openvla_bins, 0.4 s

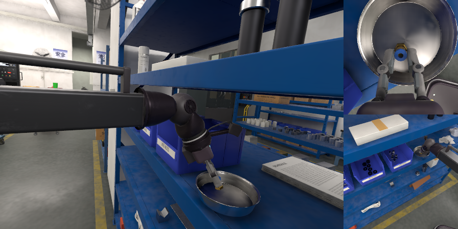R 110 159 413, 45 88 16, -6 20 -98, 18. Camera 266, 8 -98 -15

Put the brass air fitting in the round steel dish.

130 130 127 126 125 132 0
